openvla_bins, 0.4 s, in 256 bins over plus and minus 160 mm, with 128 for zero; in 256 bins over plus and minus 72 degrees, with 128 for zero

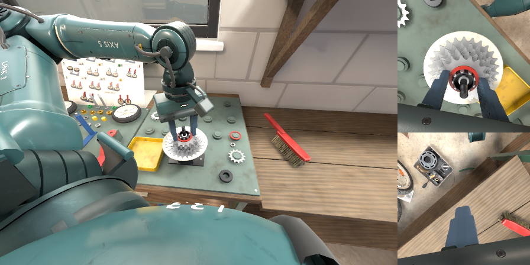R 406 104 173, 0 71 71, -84 -39 39, 0. L -41 2 371, -1 71 71, -92 28 -28, 43. Base. Head 33 45. Camera 390, 0 -71 -71

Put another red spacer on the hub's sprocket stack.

128 128 128 128 128 128 0 128 127 128 128 128 128 135 128 128 128 128 128
